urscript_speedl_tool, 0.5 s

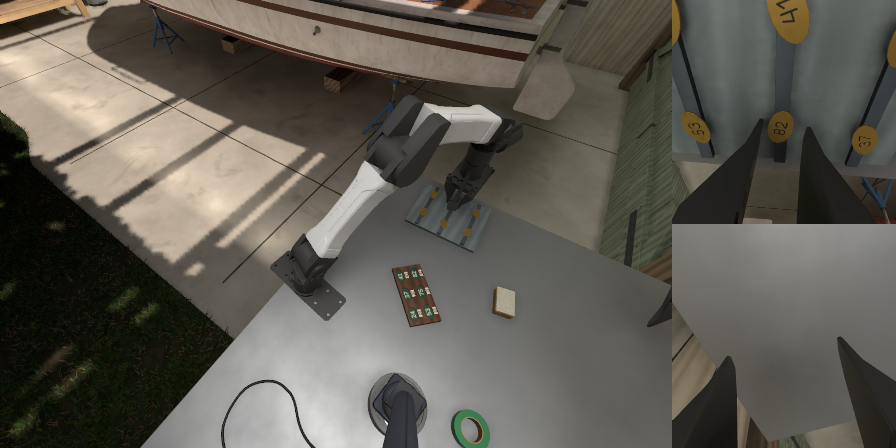R 595 519 135, -1 100 1, -72 -2 70, 75. L 327 608 520, 13 98 14, -75 0 67, 30. Camera 636, 0 81 59, 100 0 0

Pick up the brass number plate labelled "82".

speedl(in_tool([0.000, 0.000, 0.000, 0.00, 0.00, 0.00]), a=5) # right
rq_move(0) # right
speedl(in_tool([-0.003, -0.003, 0.006, 0.01, -0.02, 0.00]), a=5) # left
rq_move(152) # left
